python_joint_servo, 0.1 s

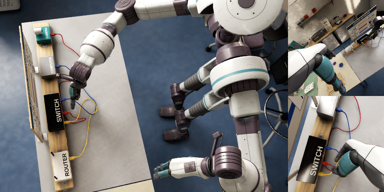R joints 74 20 -68 84 58 -86 159, 759 81 94, 20 70 -69, -9 -69 -72, 10, tips 22 37 153, 23 79 155, 8 55 93. L joints 0 69 68 129 88 -108 21, 373 534 527, 0 0 -100, -100 0 0, 119, tips 21 14 152, 30 -130 154, 6 -130 154. Torso joints 524. Base. Camera 662 674 1711, -16 -35 -92, -98 13 12
right.servo_j([1.296, 0.343, -1.181, 1.469, 1.018, -1.495, 2.767])
right.gripper.move(0.010)
right.move_thumb(0.022, 0.037, 0.153)
right.move_index(0.023, 0.079, 0.155)
right.move_middle(0.008, 0.055, 0.093)
left.servo_j([0.008, 1.202, 1.184, 2.257, 1.542, -1.881, 0.359])
left.gripper.move(0.119)
left.move_thumb(0.021, 0.014, 0.152)
left.move_index(0.030, -0.130, 0.154)
left.move_middle(0.006, -0.130, 0.154)
torso.move(0.524)
base.move(0.000, 0.000, 0.000)

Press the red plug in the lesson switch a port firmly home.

right.servo_j([1.290, 0.324, -1.184, 1.426, 1.005, -1.477, 2.756])
right.move_middle(0.008, 0.054, 0.093)
left.servo_j([0.009, 1.202, 1.185, 2.258, 1.544, -1.882, 0.360])
